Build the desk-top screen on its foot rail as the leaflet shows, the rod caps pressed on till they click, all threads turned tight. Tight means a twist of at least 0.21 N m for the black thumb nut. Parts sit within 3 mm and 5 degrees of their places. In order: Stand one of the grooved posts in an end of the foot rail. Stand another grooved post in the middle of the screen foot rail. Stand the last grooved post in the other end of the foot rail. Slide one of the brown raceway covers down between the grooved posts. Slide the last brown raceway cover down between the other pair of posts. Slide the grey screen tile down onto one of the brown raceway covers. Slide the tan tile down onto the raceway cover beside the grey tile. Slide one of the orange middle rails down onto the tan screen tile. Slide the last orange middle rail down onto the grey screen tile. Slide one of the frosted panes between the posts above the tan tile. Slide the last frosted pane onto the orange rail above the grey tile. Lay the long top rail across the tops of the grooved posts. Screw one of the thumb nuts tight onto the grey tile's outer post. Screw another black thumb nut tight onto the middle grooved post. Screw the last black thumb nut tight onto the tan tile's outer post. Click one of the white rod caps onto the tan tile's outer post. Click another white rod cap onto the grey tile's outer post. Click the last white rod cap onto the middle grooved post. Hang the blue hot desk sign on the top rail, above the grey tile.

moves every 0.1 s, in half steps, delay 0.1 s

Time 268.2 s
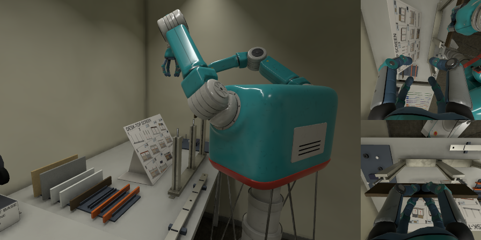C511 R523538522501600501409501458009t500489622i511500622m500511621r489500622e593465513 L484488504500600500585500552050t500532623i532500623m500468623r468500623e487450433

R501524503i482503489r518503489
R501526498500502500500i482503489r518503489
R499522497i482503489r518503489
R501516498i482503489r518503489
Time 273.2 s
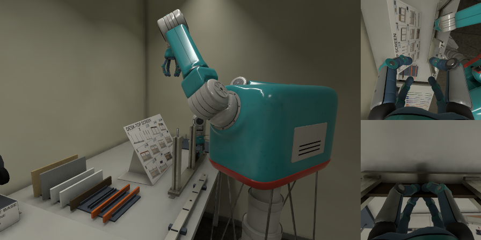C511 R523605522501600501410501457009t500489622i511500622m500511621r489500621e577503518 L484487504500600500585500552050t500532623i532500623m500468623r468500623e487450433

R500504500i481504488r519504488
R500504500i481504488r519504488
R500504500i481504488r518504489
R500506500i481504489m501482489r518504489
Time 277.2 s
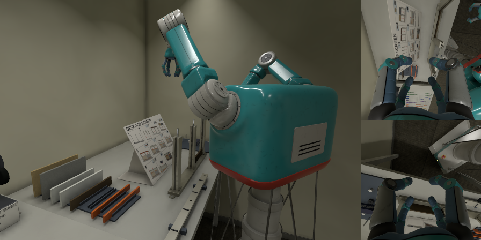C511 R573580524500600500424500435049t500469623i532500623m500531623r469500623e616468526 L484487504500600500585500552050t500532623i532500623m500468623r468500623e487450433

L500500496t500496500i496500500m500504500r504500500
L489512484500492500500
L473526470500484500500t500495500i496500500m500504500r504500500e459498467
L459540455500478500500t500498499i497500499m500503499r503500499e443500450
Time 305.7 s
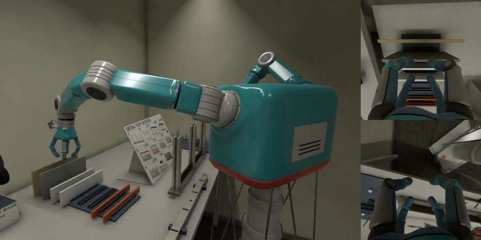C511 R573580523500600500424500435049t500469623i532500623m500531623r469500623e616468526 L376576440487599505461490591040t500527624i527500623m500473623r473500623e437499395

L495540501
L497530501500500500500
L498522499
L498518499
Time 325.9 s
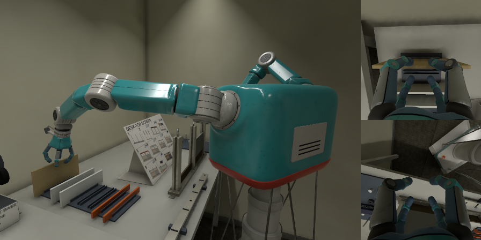C511 R573580524500600500424500435049t500469623i532500623m500531623r469500623e616468526 L364585444471595511463479591044t500529623i529500623m500472623r472500623e436508400

L495516501
L497510501
L498504499
hold
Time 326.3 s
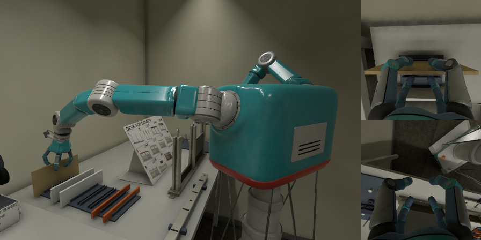C511 R573580524500600500424500435049t500469623i532500623m500531623r469500623e616468526 L363589445471595511463479591044t500529623i529500623m500472623r472500623e436512403

hold
hold
Lt500492500i492500500m500508500r509500500
Lt500488500i488500500m500512500r512500500
Lt500488500i488500500m500512500r512500500
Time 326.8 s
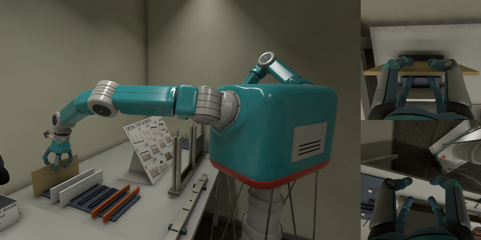C511 R573580523500600500424500435049t500469623i532500623m500531623r469500623e616468526 L363589445471595511463478591037t500525623i526500623m500474623r475500623e436513403

Lt500498500i496500499m500504499r504500499
Lt500492496i487500494m500513494r513500494
Lt500499499i498500499m500503499r503500499
Lt500492497i489500496m500511496r511500496
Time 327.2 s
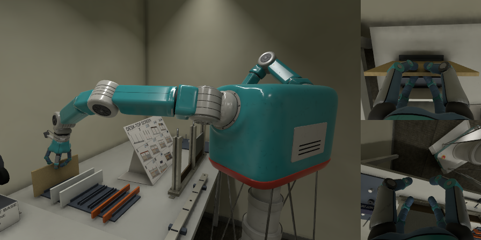C511 R573580523500600500424500435049t500469623i532500623m500531623r469500623e616468526 L363589445471595511463478591016t500515622i515500621m500486621r486500621e436513403

Lt500487494i482500490m500518490r518500490
Lt500483491i476500485m500523485r524500485
Lr523500484
hold
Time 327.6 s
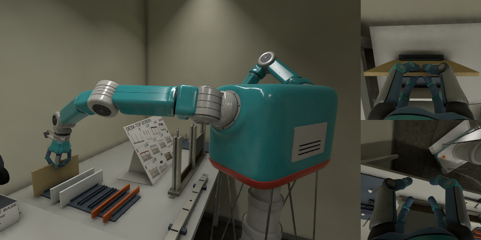C511 R573580523500600500424500435049t500469623i532500623m500531623r469500623e616468526 L363589445472595511463479591012t500513621i513500621m500487621r487500622e436513403

Lt500486491r524500484
Li479500486
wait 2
L500484500
L503470499
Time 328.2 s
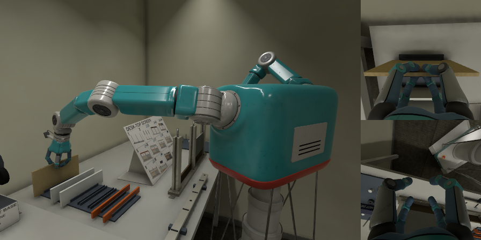C511 R573580523500600500424500435049t500469623i532500623m500531623r469500623e616468526 L363589445472595510463479591012t500512621i513500621m500487621r487500622e436513403

L511458502
L523450504502500501500
L544440508499500497500t500488493i480499487r521499486
L560428508
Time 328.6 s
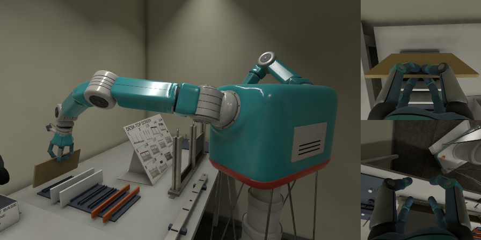C511 R573580524500600500424500435049t500469623i532500623m500531623r469500623e616468526 L367580446472595511463479591009t500512621i512500620m500489621r489500621e436505399

L569424508499500497500e512430460
L569424508499498495500
L568424510
L570424511498500496500
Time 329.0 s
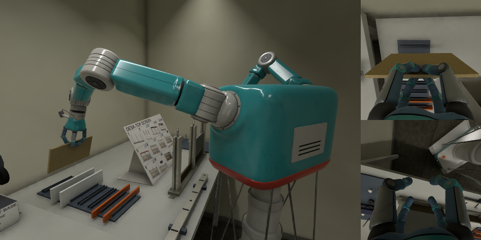C511 R573580524500600500424500435049t500469623i532500623m500531623r469500623e616468526 L382564448475596510462481590010t500512621i512500620m500489621r489500621e439491391

L570422511499500495500
L570422511499500495500
L568424510498500496500
L568424510498500496500i480499487r521499485
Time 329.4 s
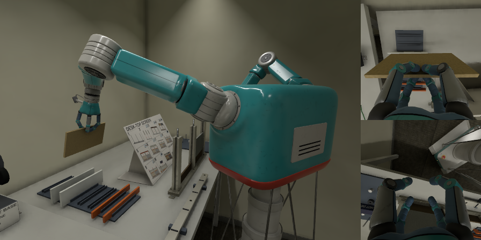C511 R573580523500600500424500435049t500469623i532500623m500531623r469500623e616468526 L398548451477597509462483591010t500512621i512500620m500489621r489500621e442483383

L570422511499498495500
L570424511499498495500e512472495
L572428512499500495500e513470501
L578434514499500495500i480499487r521499485
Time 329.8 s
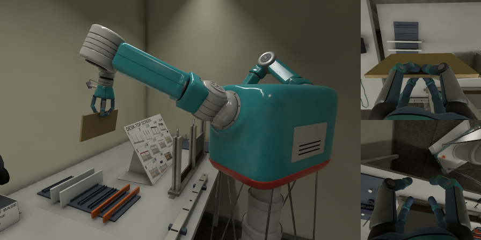C511 R573580523500600500424500435049t500469623i532500623m500531623r469500623e616468526 L413532453480598507460485591010t500512621i512500620m500489621r489500621e444478380

L585448513497500494500i480499487r521499485
L591462514497500494500i480499487r521499485
L598476516499500495500i480499487r521499485
L600484515499498495500i480499487m500521485r521499485
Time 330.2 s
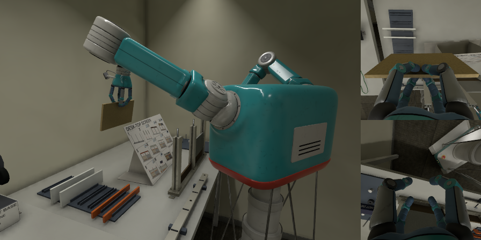C511 R573580523500600500424500435049t500469623i532500623m500531623r469500623e616468526 L432522456485599506460488591010t500512621i512500620m500489621r489500621e447473381

L600488515497498494500i480498487r521498485e512474523
L599488517497500494500i480498487r521498485e516470528
L599488517497500494500i480498487r521498485e515472530
L600488515497500494500i480498487r521498485e516472535
